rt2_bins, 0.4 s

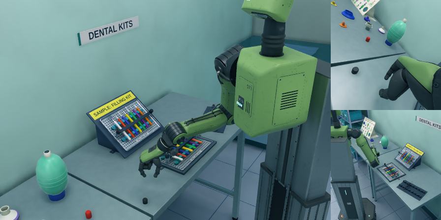R 357 -298 63, 3 -2 -100, 92 -39 3, 17, tips 15 25 124, 15 69 125, 6 44 74, -10 40 66. Base. Camera 659 766 917, -30 -84 -45, -93 35 -4

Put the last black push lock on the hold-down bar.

0 129 129 129 128 128 128 209 128 128 128 128 128 128 128 128 128 128 128 128 125 128 166
